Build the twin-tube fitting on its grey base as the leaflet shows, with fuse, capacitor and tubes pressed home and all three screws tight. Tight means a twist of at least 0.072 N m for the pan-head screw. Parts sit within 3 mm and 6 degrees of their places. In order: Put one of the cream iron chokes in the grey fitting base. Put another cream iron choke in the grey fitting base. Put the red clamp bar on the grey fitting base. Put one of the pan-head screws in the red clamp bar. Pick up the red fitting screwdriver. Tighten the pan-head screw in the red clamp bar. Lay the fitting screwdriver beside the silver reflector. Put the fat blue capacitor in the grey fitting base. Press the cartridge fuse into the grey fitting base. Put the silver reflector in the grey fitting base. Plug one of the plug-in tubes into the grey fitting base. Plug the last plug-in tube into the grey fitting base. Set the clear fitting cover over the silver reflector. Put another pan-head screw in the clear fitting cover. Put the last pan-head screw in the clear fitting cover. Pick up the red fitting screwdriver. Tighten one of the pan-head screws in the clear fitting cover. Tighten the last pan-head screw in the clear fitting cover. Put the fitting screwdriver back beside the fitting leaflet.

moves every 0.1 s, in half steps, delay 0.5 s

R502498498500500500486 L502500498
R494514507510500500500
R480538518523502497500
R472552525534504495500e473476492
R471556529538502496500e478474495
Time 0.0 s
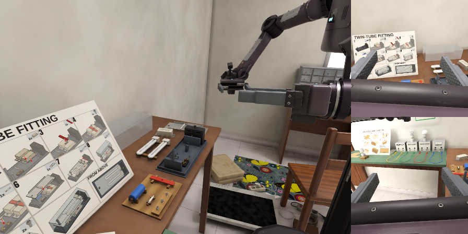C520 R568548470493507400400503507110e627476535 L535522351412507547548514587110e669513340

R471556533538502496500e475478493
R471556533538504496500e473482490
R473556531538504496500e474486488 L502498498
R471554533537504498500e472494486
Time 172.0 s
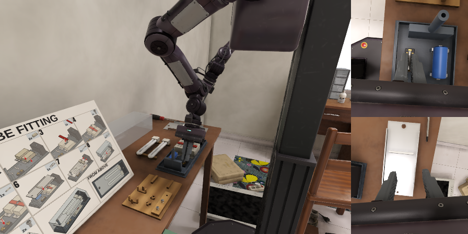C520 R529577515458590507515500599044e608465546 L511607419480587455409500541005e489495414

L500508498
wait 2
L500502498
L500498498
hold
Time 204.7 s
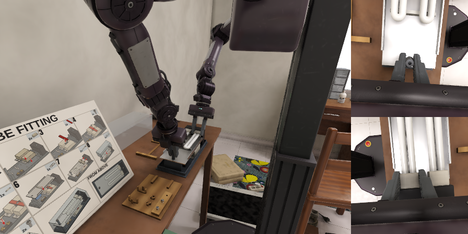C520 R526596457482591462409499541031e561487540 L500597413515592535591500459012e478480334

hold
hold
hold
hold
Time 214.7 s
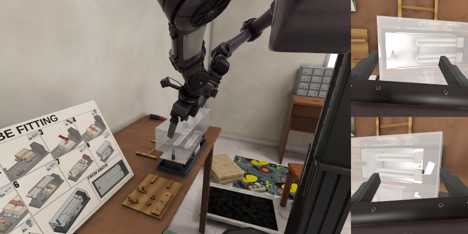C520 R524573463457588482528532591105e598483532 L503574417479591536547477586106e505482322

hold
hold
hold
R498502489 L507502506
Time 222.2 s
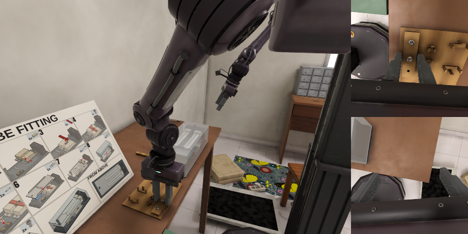C520 R556577503458591506515500599104e635465533 L492608367500600499408500540021e512488315

hold
L502488500
L502478500
R502498498 L502470498
L504464499
L504450509
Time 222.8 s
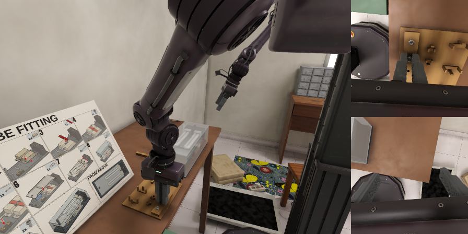C520 R556577503458591506515500599104e635465533 L492608367500600499408500540008e512488315

L508436522
L514428542
L522430562
L526444581e467504540
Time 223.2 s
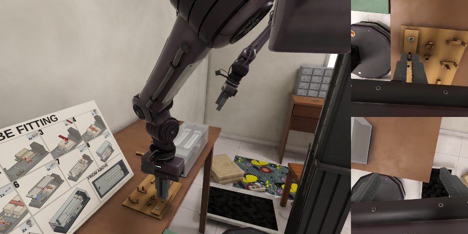C520 R556577503458591506515500599104e635465533 L492603367500600500408500540008e513486313

L530462592
L531478596
L530488598
L532492599
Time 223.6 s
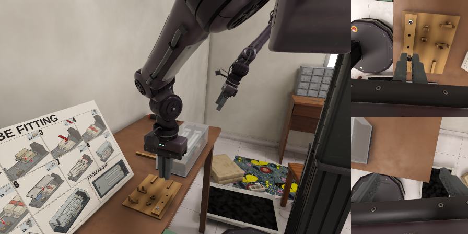C520 R556577503458591506515500599104e635465533 L495587376499600500408500540008e511482313

L532494599e469518598
L532496601502500500500e465494607
L532496601e470486612
L532496599e480484614
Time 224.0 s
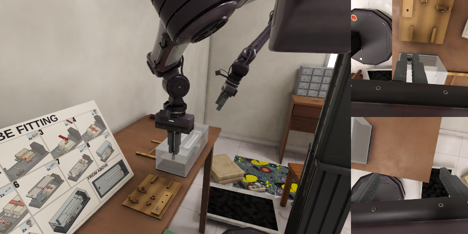C520 R556577503458591506515500599104e635465533 L502581397500600499408500540008e504487328

L533496597e490480614
L531494596e501482613
L531494596e515494605
L533494597
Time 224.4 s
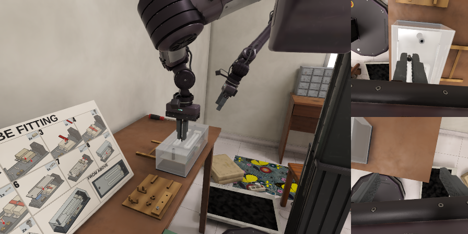C520 R556577503458591506515500599104e635464533 L508580417500600500408500540008e498489345

L533496597
L530500592
L527506585
L522516562
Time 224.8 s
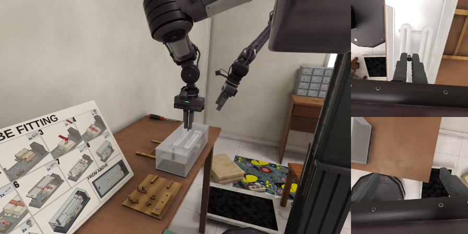C520 R556577503458591506515500599104e635465533 L516580443500600500408500540008e497485376

L513524537
L505516515
L502504500
hold
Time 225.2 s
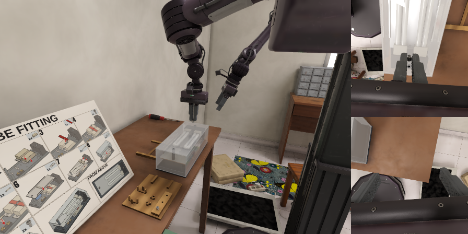C520 R556577503458591506515500599104e635465533 L522580464500600500408500540008e507486396

hold
hold
hold
hold
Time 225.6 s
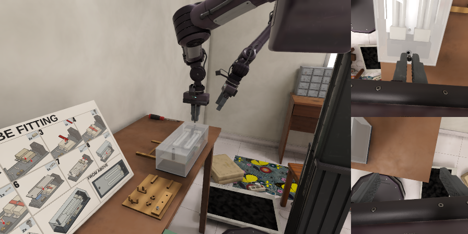C520 R556577503458591506515500599104e635465533 L524584469500600500408500540008e511488401

L501498494
hold
hold
hold
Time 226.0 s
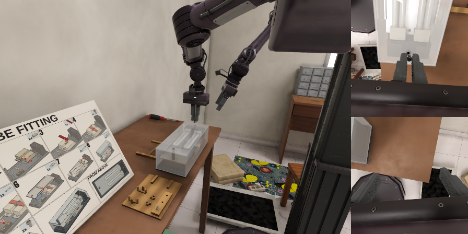C520 R556577503458591506515500599104e635465533 L524584469500600500408500540008e511488401

hold
L504504499
L506508501
L504506501
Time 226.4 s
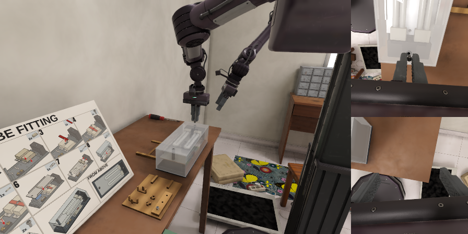C520 R556577503458591506515500599104e635465533 L524584469500600500408500540008e511488401

hold
hold
hold
hold
L501498496
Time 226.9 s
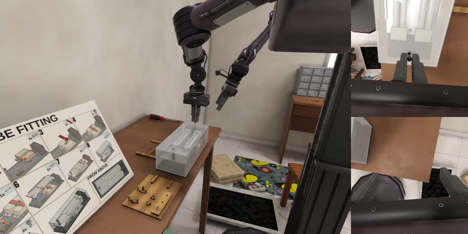C520 R556577503458591506515500599104e635465533 L525585469500600500408500540008e512488402

L499498496
hold
L501498496
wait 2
L502500498498500498500
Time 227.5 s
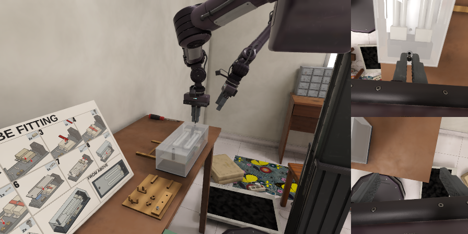C520 R556577503458591506515500599104e635465533 L524585469500600500408500540008e512488401

L502504498
L503508496
L501510496
L501508496
hold
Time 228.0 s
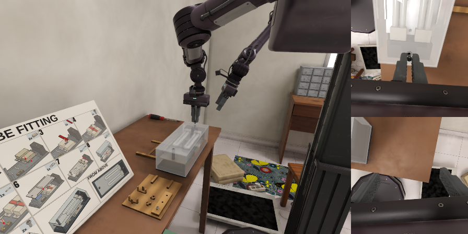C520 R556577503458591506515500599104e635465533 L524585469500600500408500540008e511488401

hold
hold
hold
L500500498
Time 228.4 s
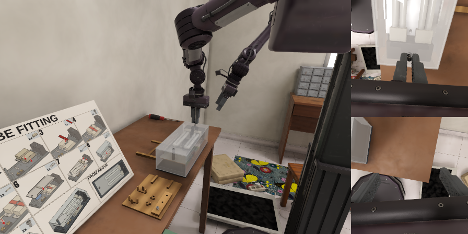C520 R556577503458591506515500599104e635465533 L524587469501600499408501540008e513489402

L500502498
hold
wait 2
L501502496
L501504496502506500500
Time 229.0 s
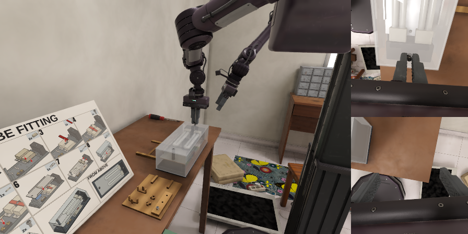C520 R556577503458591506515500599104e635465533 L524588469501600499408501540008e513490402

L501504496500542500500
L500502498500582500500e502474521
L500502498500600500500
L500502498500604500500
L500502498502604500500
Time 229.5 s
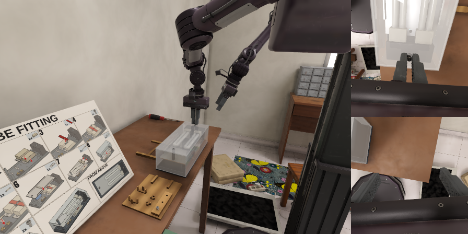C520 R556577503458591506515500599104e635465533 L524588469501600499409501541008e513490402

L501502496502602500500e501482513
L501502496500602500500e504494509
L501502496500596500500e505502505
L501502496502560500500
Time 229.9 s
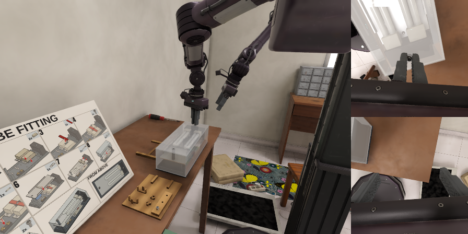C520 R556577503458591506515500599104e635465533 L524588469501600499448501586008e512484406

hold
L501502496500504502500
hold
L501502496500500500500
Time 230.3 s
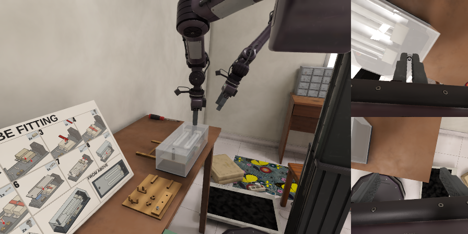C520 R556577503458591506515500599104e635465533 L524588469500600499523501597008e512481407

L501502496500500500515
L501502496500500500510
hold
hold
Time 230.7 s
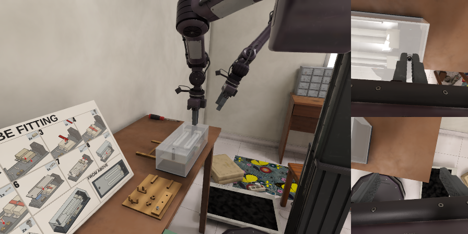C520 R556577503458591506515500599104e635465533 L524588469500600500540500592008e512481407

hold
hold
hold
hold
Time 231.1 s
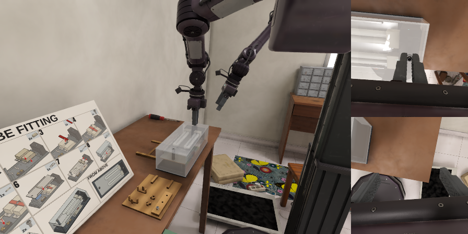C520 R556577503458591506515500599104e635465533 L524588469500600500540501592012e512481407

hold
L495478476500492500500
L487460454500484500508
L478466430500476500500
L474484411500468500500
L473494404500464500500
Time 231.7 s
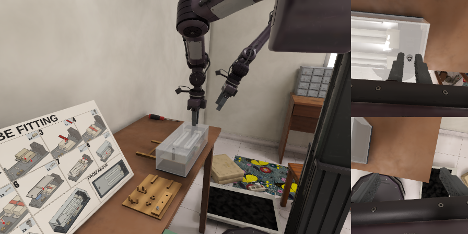C520 R556577503458591506515500599104e635465533 L524589469500600499540501592018e512481407

L475498407500464500500
L474500409500462500500
L472500408500462500500
L473500406498464500500
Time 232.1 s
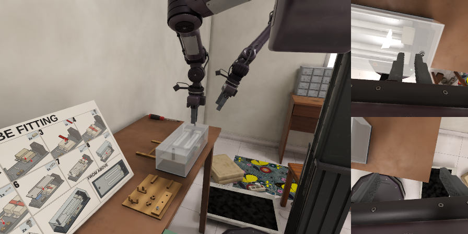C520 R556577503458591506515500599104e635465533 L521583458500600500526500596026e502478393

L473500406498464500500
L473500406500464500500
L473500406500464500500
L473500406500464500500
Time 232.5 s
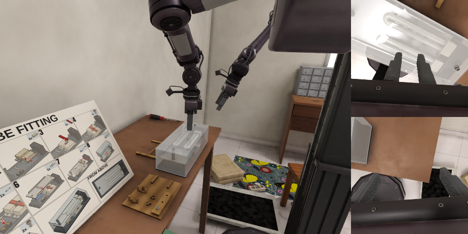C520 R556577503458591506515500599104e635464533 L514582438499600500497500600026e494478372

L473500406500464500500e512484413
L475500407500464498500e518482416
L474500409500464500500e523482419
L473502406500464500500
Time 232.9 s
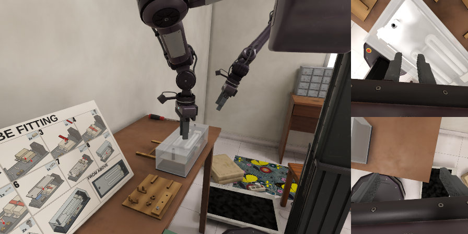C520 R556577503458591506515500599104e635464533 L507583417500600500470500595026e493477351

L471504406500464500500
L472508408500464500500
L474516411500464500500
L475530413500464500500
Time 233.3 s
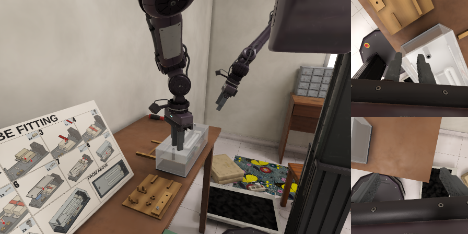C520 R556577503458591506515500599104e636465533 L501583397500600500444500583026e497474332

L478542422500466500500
L482554439498470500500
L489558457500476500500
L495536476500486500500
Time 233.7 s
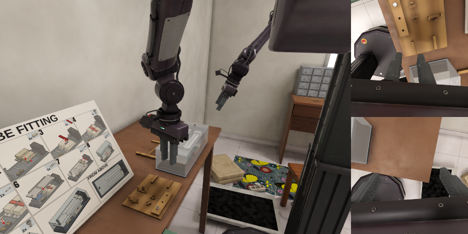C520 R556577503458591506515500599104e635465533 L494584377500600500423500564026e506471315

hold
L502498500500500502500
hold
hold
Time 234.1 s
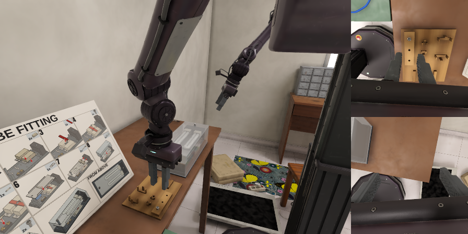C520 R556577503458591506515500599104e635465533 L490593363501600499411501545026e509473312

hold
hold
L502500502
L501500504
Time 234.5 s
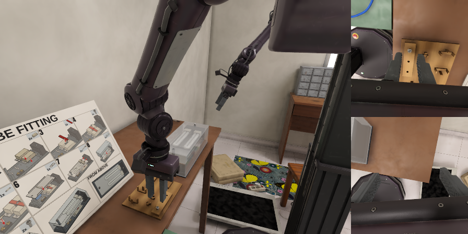C520 R556577503458591506515500599104e635465533 L489598360501600499408501540026e510474312

hold
hold
hold
L502522498e491506512
L502544498502500500500e487518524
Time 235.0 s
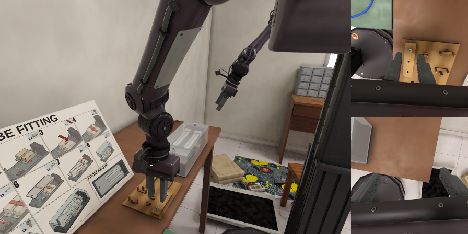C520 R556577503458591506515500599104e635465533 L489598360500600499408501540026e509475312

L500544500
L502534500
L502520500
hold
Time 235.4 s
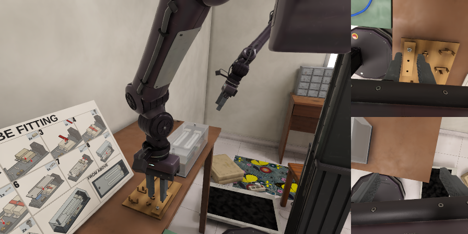C520 R556577503458591506515500599104e635465533 L489600360500600499408501540026e509475313

L502498498
L502498498500500502474
hold
hold
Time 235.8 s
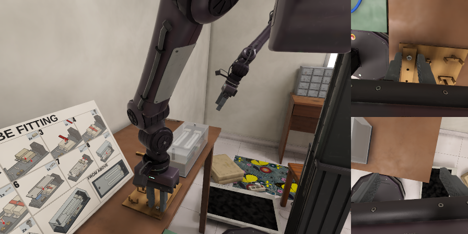C520 R556577503458591506515500599104e635464533 L489608360501600500408500540026e507479317

hold
hold
hold
hold
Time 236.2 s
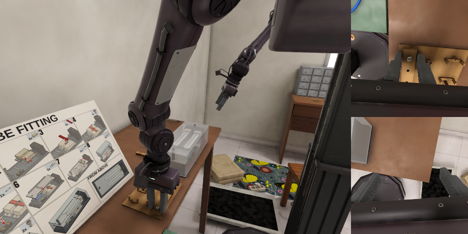C520 R556577503458591506515500599104e635464533 L489608360500600500408500540026e507479317

hold
L502488498
L502476498
L500470500
L502466502
L504458519
